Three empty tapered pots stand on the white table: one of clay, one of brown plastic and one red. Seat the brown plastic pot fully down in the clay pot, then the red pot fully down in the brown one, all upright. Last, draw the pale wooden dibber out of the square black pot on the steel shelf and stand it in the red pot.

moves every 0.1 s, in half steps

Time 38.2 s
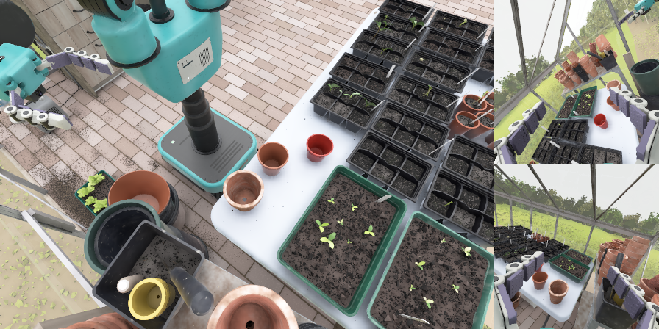C563 R436571319597512477478497403116e400494398 L551566426488516402410539518116e481493489

R499496502 L499498502
L497502498
L493510489504498501500
L487526472509498502500
L479544453515496504500
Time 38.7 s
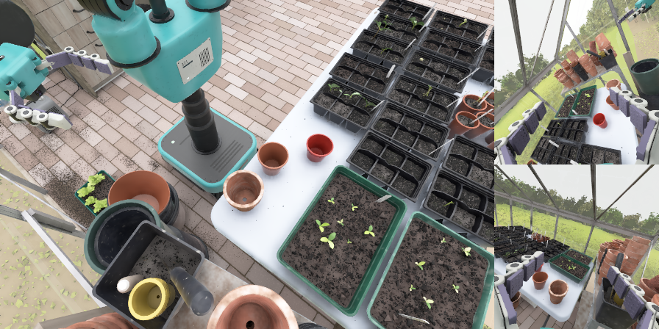C563 R436571319597513477478497403116e400494398 L551568424488518402409538518116e481493488

R499498502 L471562433518494507500
L465574418522494507500
L463582412527492508500
L461586408527492508500
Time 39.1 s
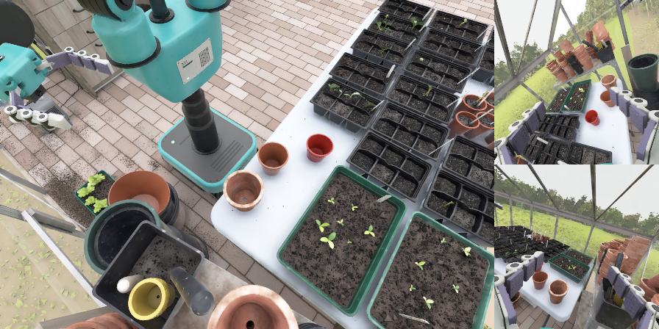C563 R436571319597513477477497403116e400494398 L546580411490529405407532519116e483494485

L461586408527492508500
L461586408527492508500
L462586406529492508500
L462586406529492508500
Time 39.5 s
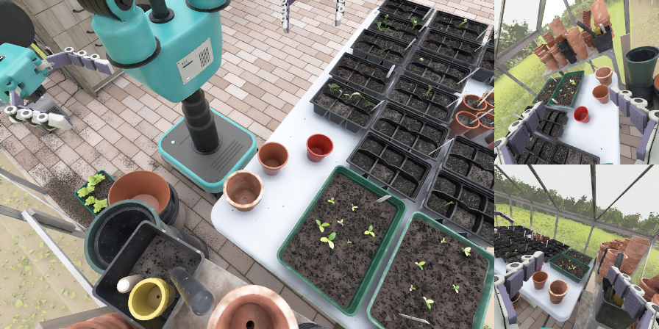C563 R436571319597513477477497403116e400494398 L540593397492540409405526519116e487495478

L461588408528492507500
L461588408527492508500
L461588408527492508500
L462586406527492508500
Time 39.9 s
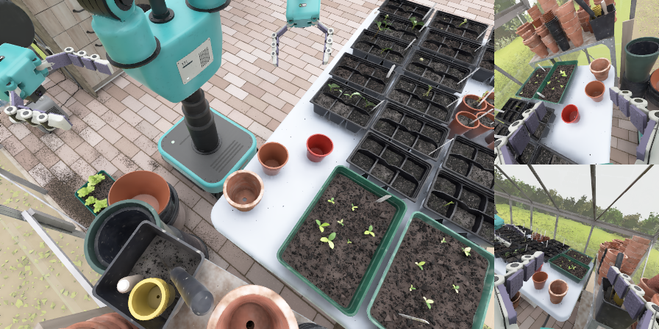C563 R436571319597513477477497403116e400494398 L534608381494554416403518518116e492499466

L462586406527492508500
L461586408527492508500
L463586409527492508500
L463588412527492508500
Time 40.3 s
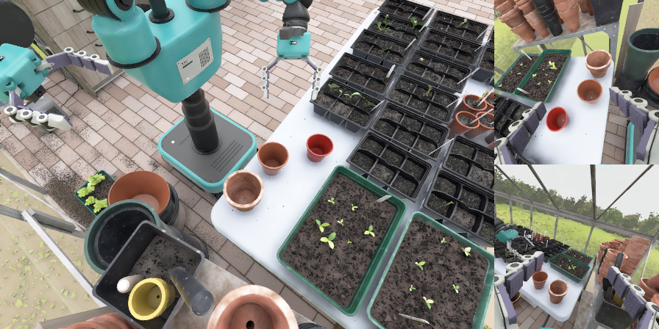C563 R436571319597513477477497403116e400494398 L527625363494567426402509516116e494506452

L465590413527494508500
L467594417525494507500
L469596427522494507500
L473594440519494505500
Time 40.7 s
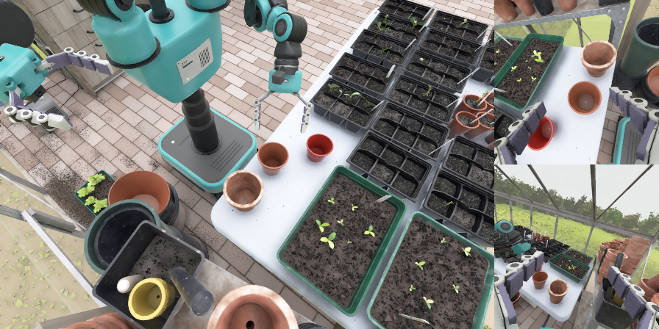C563 R436571319597513477477497403116e400494398 L522641348494577436401503513116e495516437

R499496504 L481582459513496503500
L488560477
L493536492
L497516500502500501500
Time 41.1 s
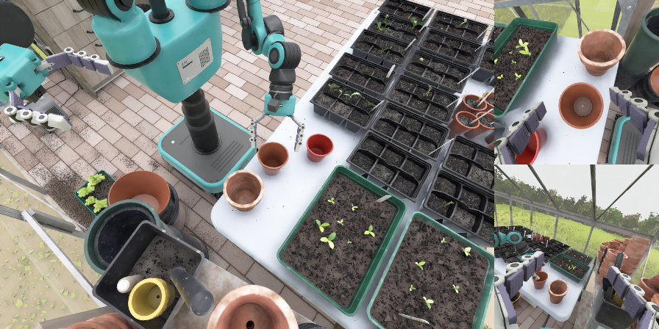C563 R436571319597513477477497403116e400494398 L519653342494580440401501511116e496525428

hold
hold
hold
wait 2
L500494503
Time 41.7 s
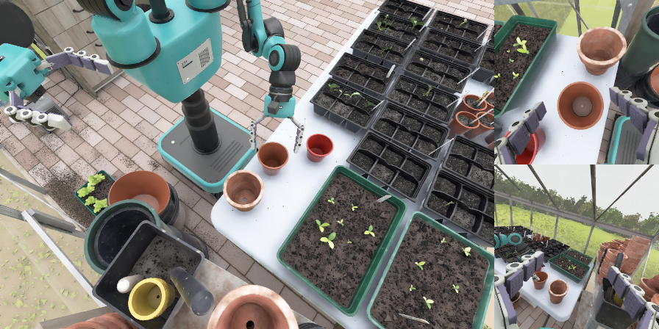C563 R436571319597513477478497403116e400494398 L519654342494580441401500511116e497526427

L499494504
L499494504
hold
hold
L499504502
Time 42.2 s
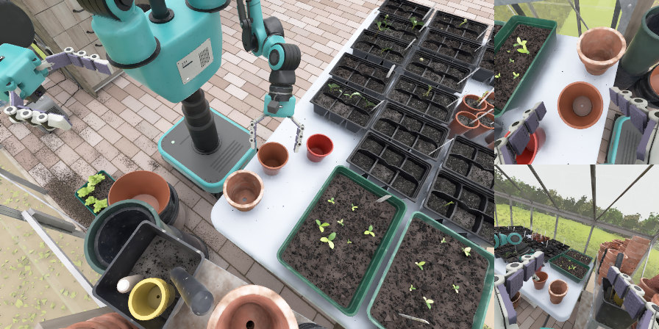C563 R436571319597512477478497403116e400494398 L519654343494580441401500511116e497526428

L499514502
L498526503
L498532503500500500497
L498530503
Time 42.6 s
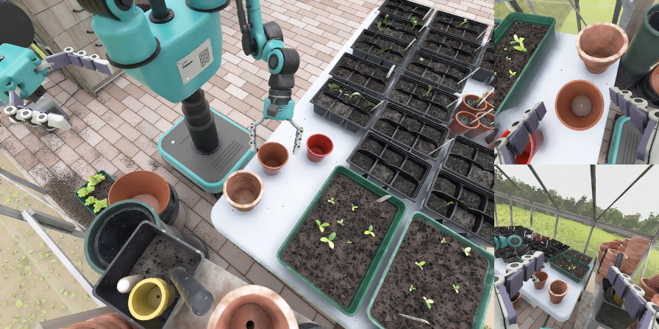C563 R436571319597513477478497403116e400494398 L519658343494580441401500511116e498529426

L499522502
L499512502
hold
hold
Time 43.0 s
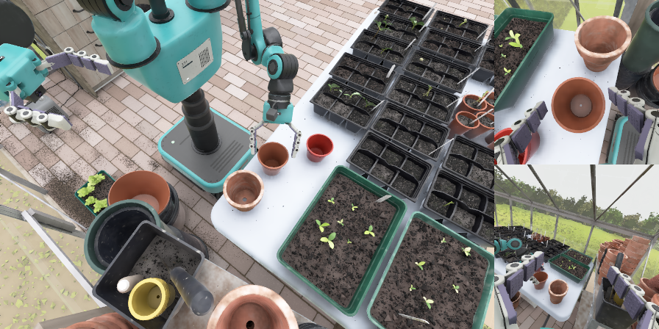C563 R436571319597513477478497403116e400494398 L519661343494580441401500511113e498531424

L500498503500500500480
hold
L500496503
hold
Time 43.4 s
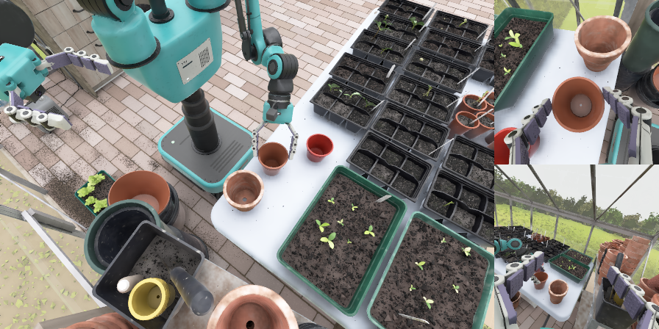C563 R436571319597512477478497403116e400494398 L519661343493580441401500511097e498531424

hold
hold
L500486503500500500496
L500468503
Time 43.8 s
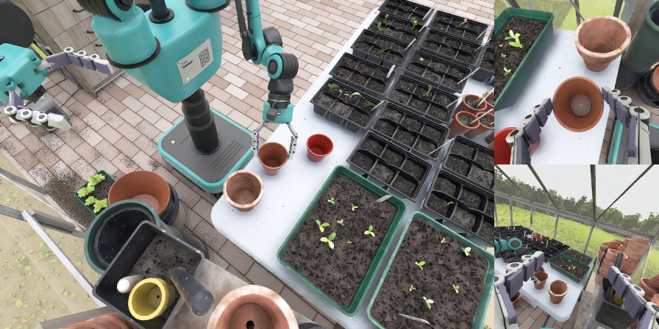C563 R436571319597513477478497403116e400494398 L519661343493581441401500511095e498531424

L499436502
L497408500
L491384493
L482374481
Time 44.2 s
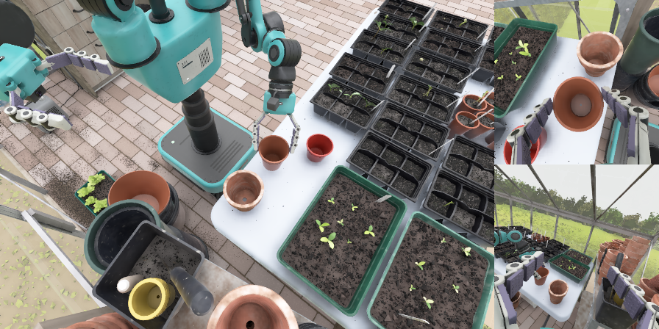C563 R436571319597512477478497403116e400494398 L518648342493581442401500511094e494521431

L464382458497502500500
L446402433497504500500
L429436413
L419466399498506499500
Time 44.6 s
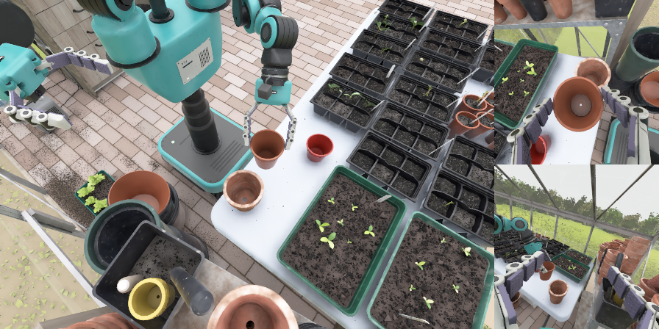C563 R436571319597512477478497403116e400494398 L513633335493581442401500512094e486513436

L419488399
L424498406497504500500
L439502428497504500500
L458502451
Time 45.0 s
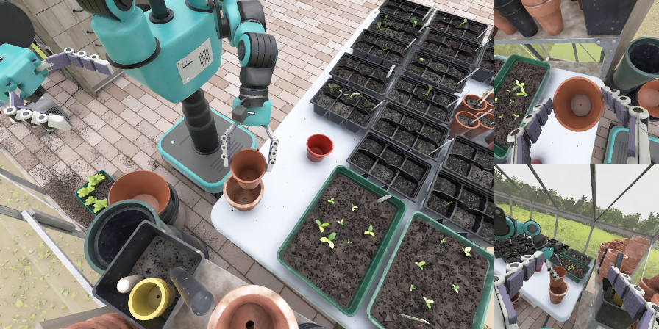C563 R436571319597513477478497403116e400494398 L500631318491581442401500515094e481517429

L477500474
hold
hold
hold
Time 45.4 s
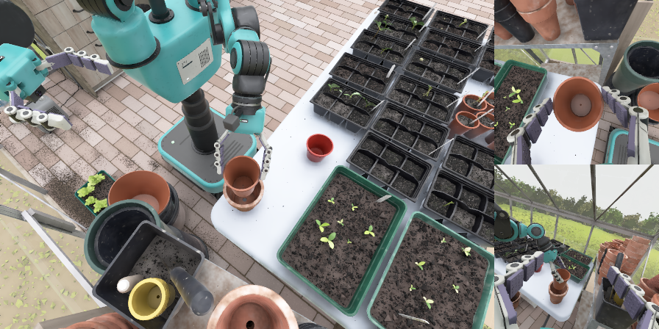C563 R436571319597513477477497403116e400494398 L496631313491580441401500516094e480518427

hold
L499508504
L499526504
L500554503
L500576503
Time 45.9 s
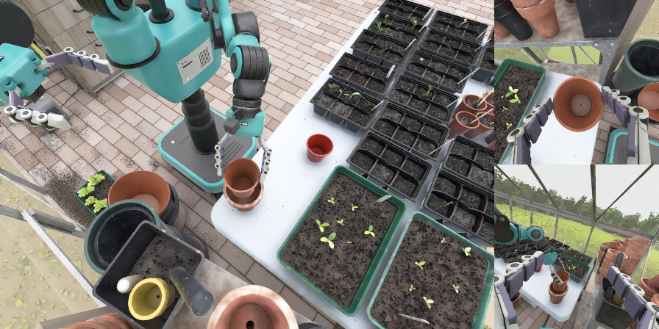C563 R436571319597513477477497403116e400494398 L495636313491580441401500516094e480521425

L500584503
L499578504
L499562504
L499546504
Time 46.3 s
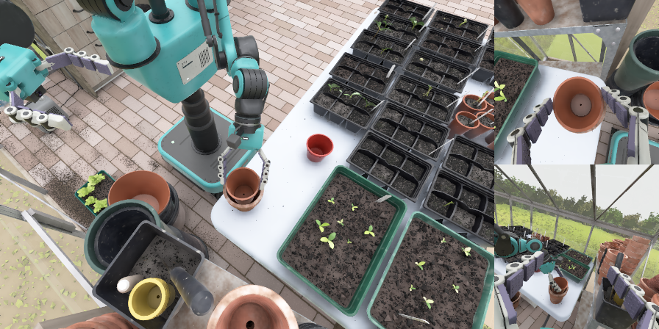C563 R436571319597513477478497403116e400494398 L496649313491580441401500516094e482529419

L500532503
L500520503500500500518
hold
hold
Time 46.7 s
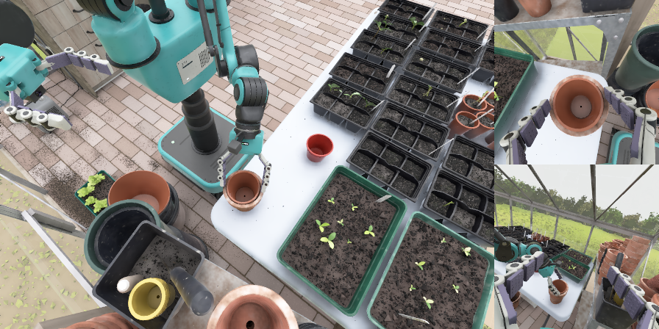C563 R436571319597513477478497403116e400494398 L496654313491580441401500516111e483533417

hold
hold
hold
L500484503
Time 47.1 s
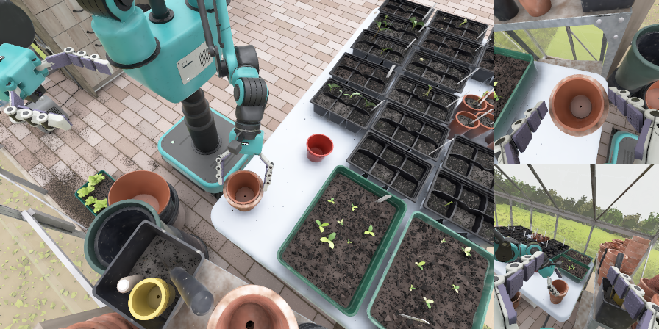C563 R436571319597513477478497403116e400494398 L496654313491580441401500516112e483533416

L505470507
L527452521500496500500
L551446538500492500500
L580456557500488500500
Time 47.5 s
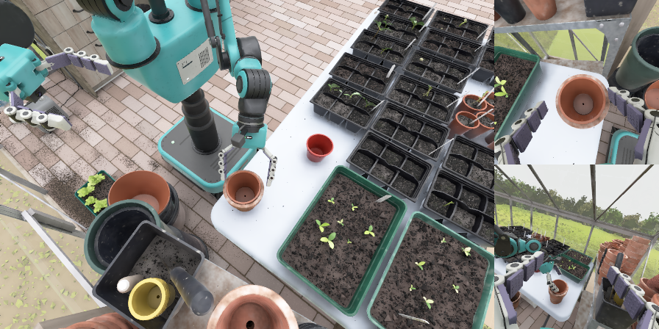C563 R436571319597512477478497403116e400494398 L499648316492580441401500514112e484528420

L599476569500486500500
L612492577500486500500
L617502581500484500500
L617506584500484500500
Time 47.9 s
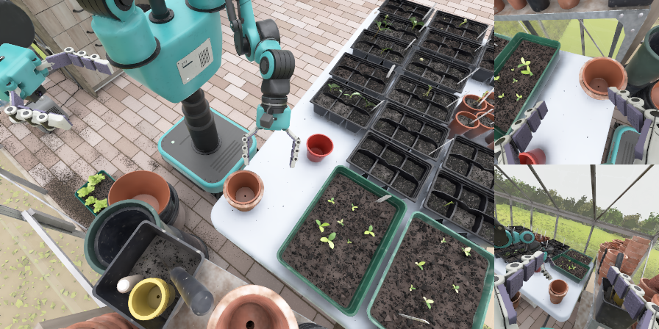C563 R436571319597512477478497403116e400494398 L517646327496580441400500506112e491524426

L617506584498484499500
L616506582498484499500
L619508582500484500497
L619510582500482500500
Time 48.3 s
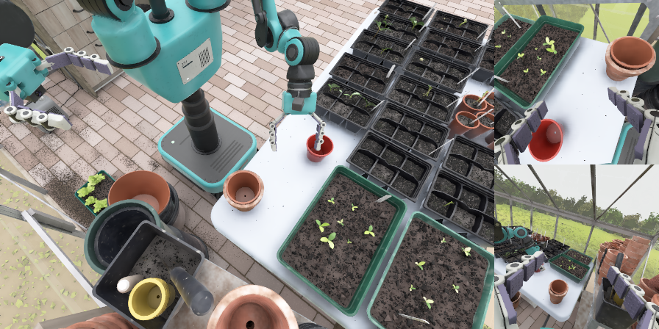C563 R436571319597512477478497403116e400494398 L536648341502580440400500497112e500524432

L617512581500482500497
L607524575501484498500
L590536564501488498500
L562542544501492498500
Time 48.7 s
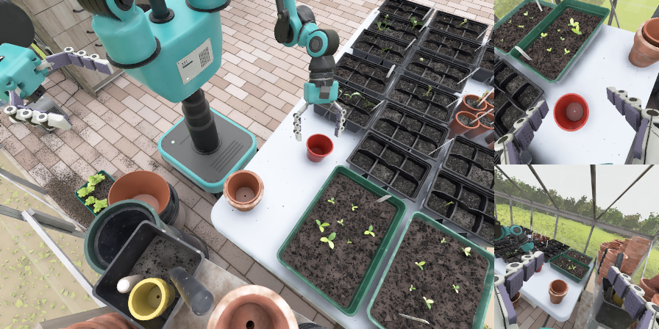C563 R436571319597513477478497403116e400494398 L554652353507580440401500488109e509527436

L536538526500494500500
L514524514
hold
hold
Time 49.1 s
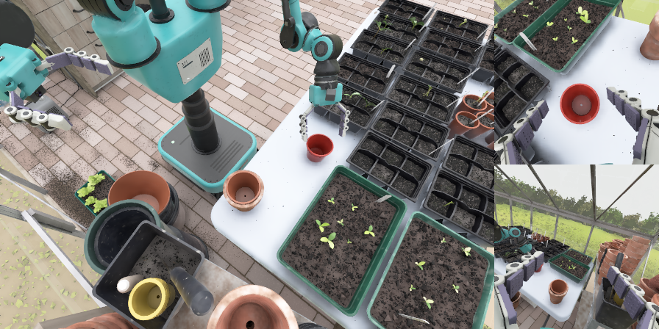C563 R436571319597513477478497403116e400494398 L559657356508580440401500486109e513531436

hold
hold
L500508500
L500518500
L498528499
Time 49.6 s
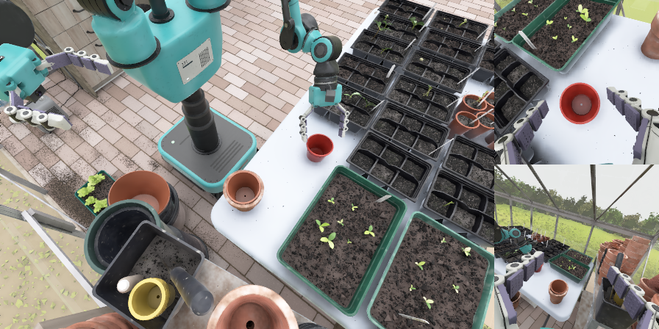C563 R436571319597513477478497403116e400494398 L559659356509580440401500485109e514532435

L497534500500500500494
L499532502
L499524502
hold
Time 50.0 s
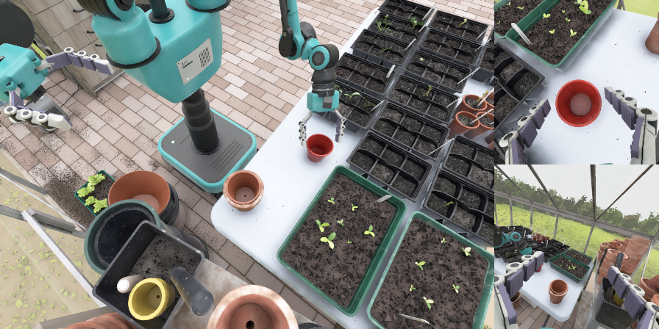C563 R436571319597513477478497403116e400494398 L559664356509580440401500485103e516537433

L500504503
hold
L500498503500500500480
hold
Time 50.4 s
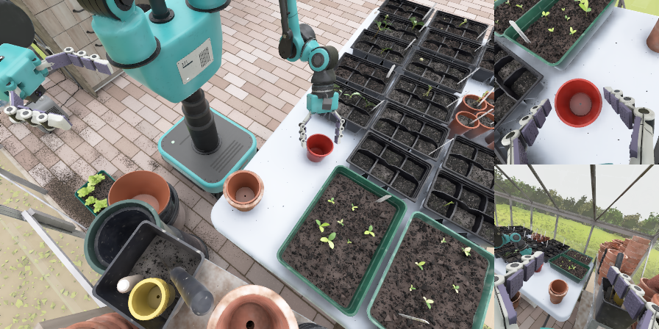C563 R436571319597513477478497403116e400494398 L559665356509580441401500485100e516537433

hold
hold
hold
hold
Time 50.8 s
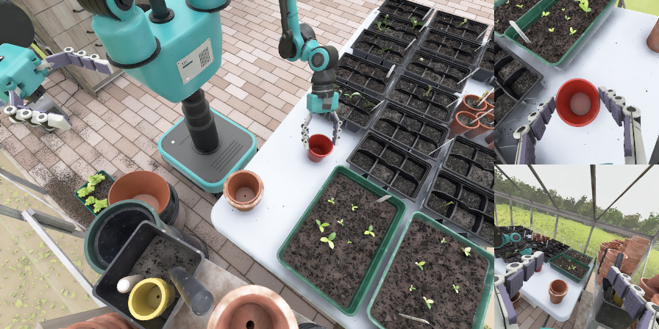C563 R436571319597512477478497403116e400494398 L559665356509580441401500485085e516537433

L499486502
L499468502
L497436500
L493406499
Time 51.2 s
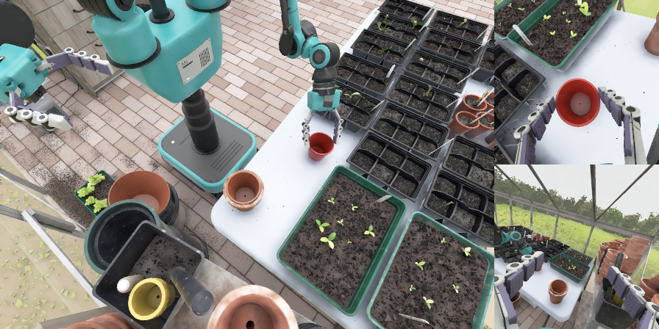C563 R436571319597513477478497403116e400494398 L559661355508580441401500485085e514534434

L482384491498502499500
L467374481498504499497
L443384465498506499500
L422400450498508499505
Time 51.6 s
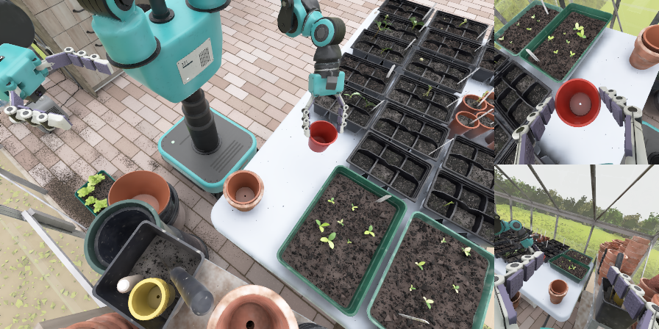C563 R436571319597512477478497403116e400494398 L554642353508580441401500487087e505520440

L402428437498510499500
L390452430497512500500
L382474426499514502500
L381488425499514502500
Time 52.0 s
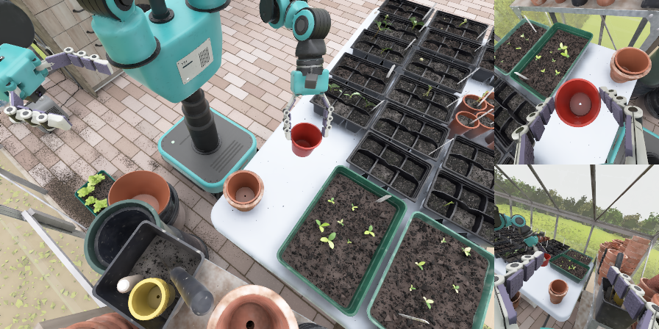C563 R436571319597512477478497403116e400494398 L537633341504580440400500493087e495514439

L379494424499514502500
L379498424499512502500
L379498424500512500500
L379498424500512500500
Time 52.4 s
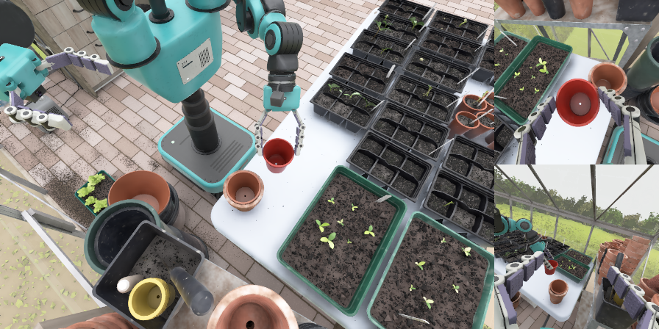C563 R436571319597513477477497403116e400494398 L517633328500580440400500500084e487515433

L385498429498512499508
L396498435497512500500
L419498451497510500500
L442498467499508502500
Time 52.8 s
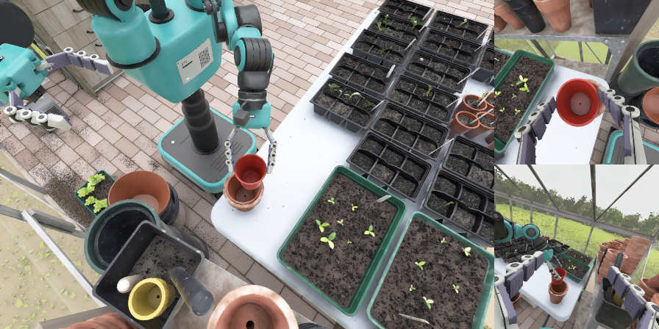C563 R436571319597513477477497403116e400494398 L500633316496580440400501507083e480518428

L468496482
hold
hold
hold
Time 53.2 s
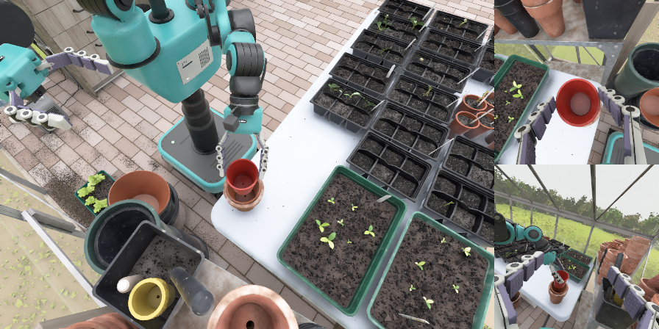C563 R436571319597513477478497403116e400494398 L496633314495580440400500509084e479519427

hold
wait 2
L500508503
L499520502
L499544502
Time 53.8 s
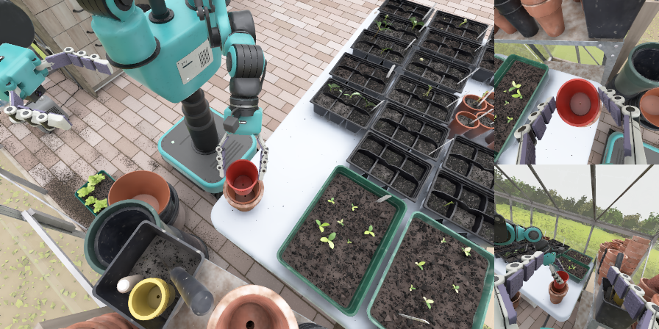C563 R436571319597513477478497403116e400494398 L496635314495580440400500509084e479519426

L499562502
L499566502
L500558503
L499546504
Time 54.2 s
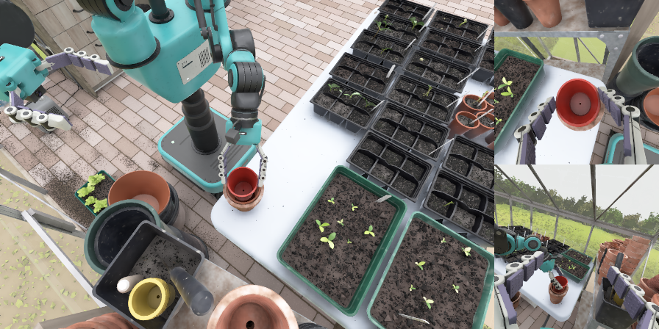C563 R436571319597513477477497403116e400494398 L496645313495580440400500509084e480526421

L499536504
L499524504
L500516503500500500518
hold
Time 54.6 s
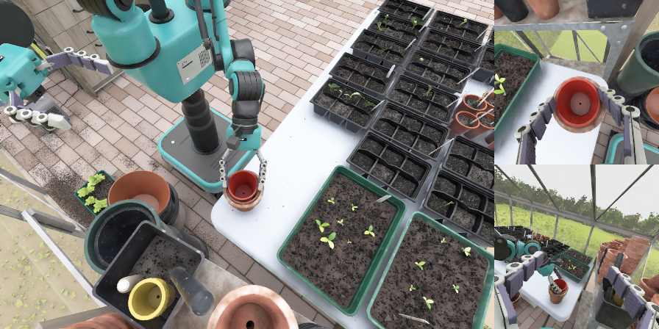C563 R436571319597513477478497403116e400494398 L496651314495580440400500509084e481530418

hold
hold
hold
hold
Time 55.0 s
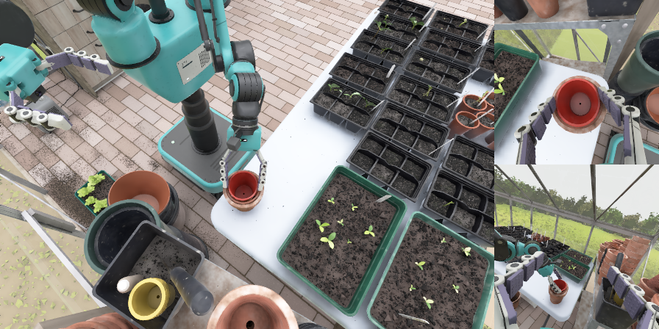C563 R436571319597513477478497403116e400494398 L496651314495580440400500509086e481530418

hold
hold
hold
hold
R499500494500502503500 L500484503
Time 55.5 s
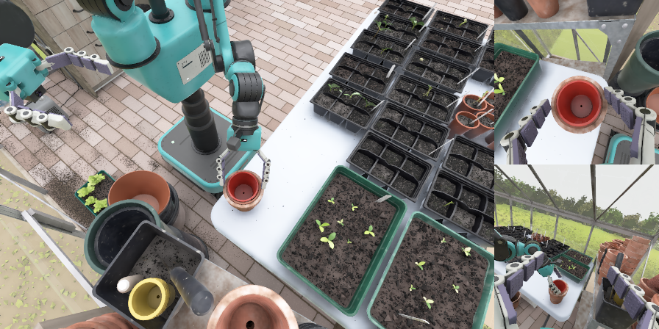C563 R436571319597513477478497403116e400494398 L496651314495580440400500509102e481530418

R501504483502504507490 L502468504
R502514458507508513500 L517440511500496500500
R504522437511512522480 L538420520500492500503
R506530415513516528500 L571420533500488500500
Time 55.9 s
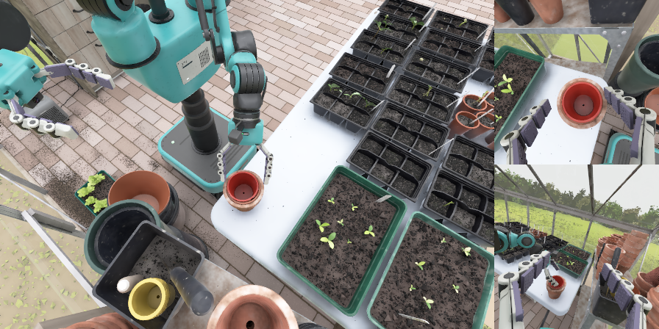C563 R436573315595517475475498403101e401494398 L497646314495580440400500508102e481525422

R506534403517518534491 L597434545500482500505
R507538393517520537500 L618450554500480500500
R506538390517522537490 L626460557498478499500
R505538388517522537500 L630464558498476499500
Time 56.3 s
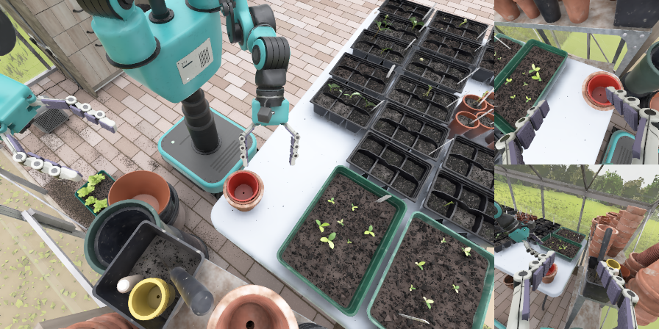C563 R438580296586540469465502406078e402494395 L516635322502580440400500497107e486518430

R505538388518522538489 L632468559498476499505
R505538388518522538500 L631468561500476500500
R506538390517524539486 L631468561500476500500
R507540388516524538500 L631468561500476500500
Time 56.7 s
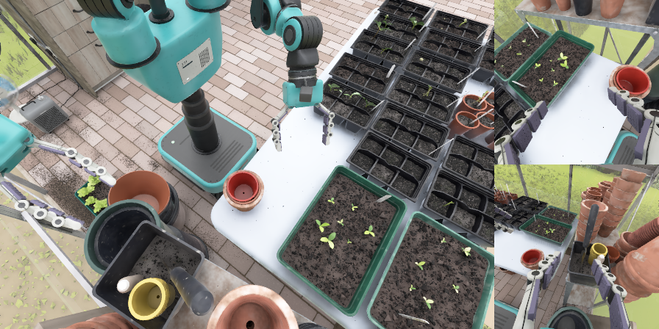C563 R439587277572560465454503411056e404496388 L538630332510580441401500483112e492515437

R509544389516522538494 L629468560498476499503
R511546396514520534500 L624470556498478499500
R512546408513518528500 L612472552500480497500
R512538433509512520500 L587478542501484498500
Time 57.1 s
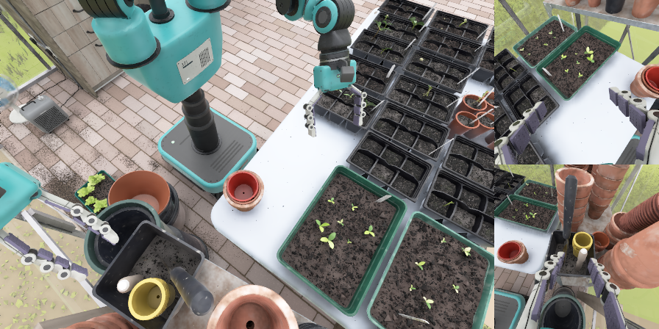C563 R441595259554576464444501417050e407501376 L558625341517580442404499471115e498514442

R510528459504508514500 L560482530501488498500
R507516482 L533488519
hold
hold
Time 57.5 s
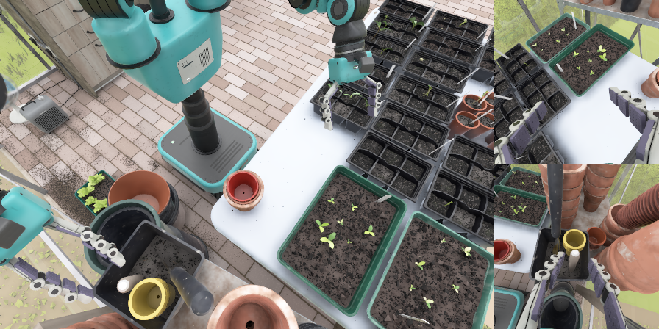C563 R442600253549580464441500419050e409504371 L566623344520580444406500466115e500513444

hold
hold
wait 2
R499494504
R498492506
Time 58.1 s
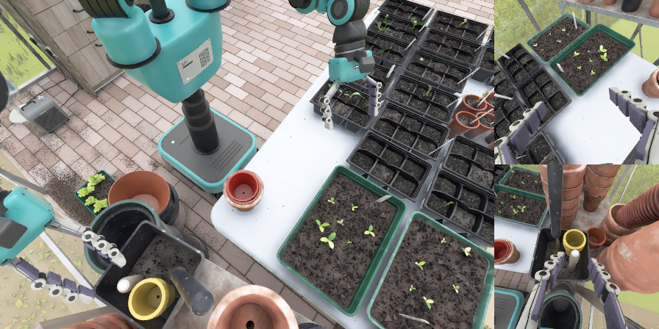C563 R442600254548580464441499419050e409504371 L566623344521580444406500466115e500513444

hold
L498498503
R499494504
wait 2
R502502501500498500500 L500496503
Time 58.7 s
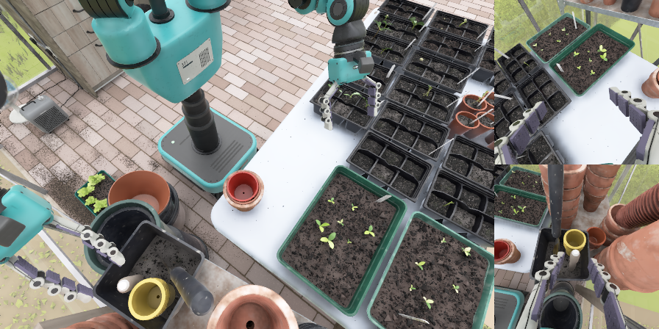C563 R442599254548580464441499419050e409504372 L566624344521580444406500466115e500513444

R506512499500494500500
R511524496500490500500
R515534494500488500497
R515534494500490500500
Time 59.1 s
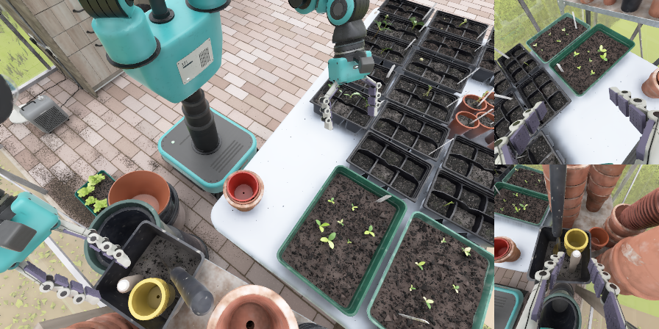C563 R443603253550580466445500417050e409506368 L566624344521580444406500466115e500513444

R514528496500494500494
R512520497
R510514497
R507506498
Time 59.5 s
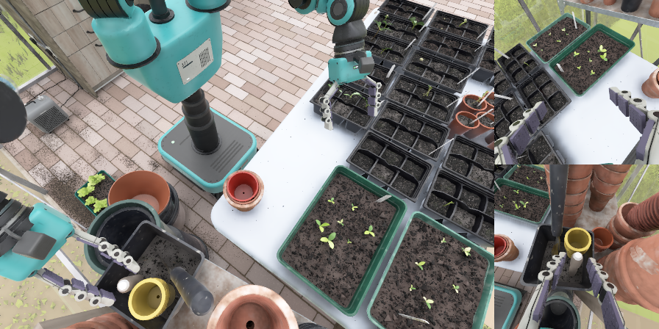C563 R446608252551580468447500415044e410509365 L566624344521580444406500466115e500513444

hold
hold
R500496503500498500468
hold
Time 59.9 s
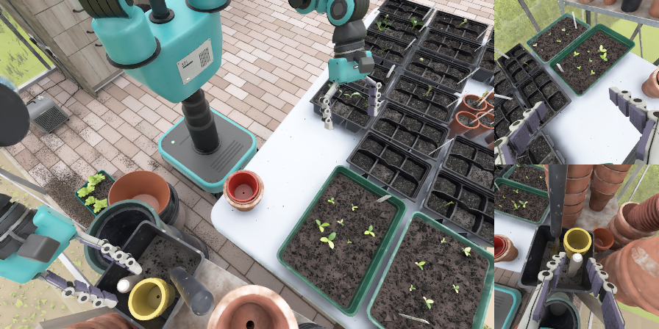C563 R446608251551580468447500415044e410509364 L566624344521580444406500466115e500513444

hold
hold
hold
hold
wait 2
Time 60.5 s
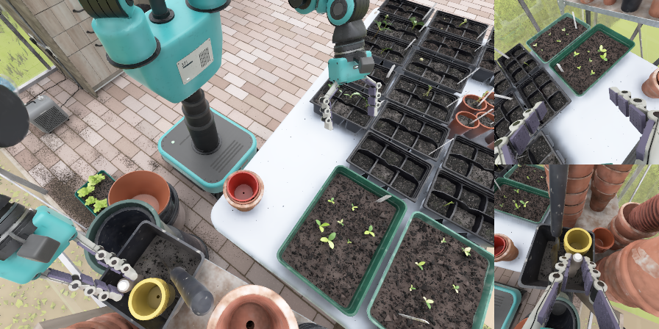C563 R446609251551580468448500415021e410509364 L566624344521580444406500466115e500513444

R503484502
R504470501
R508446499
R511428496
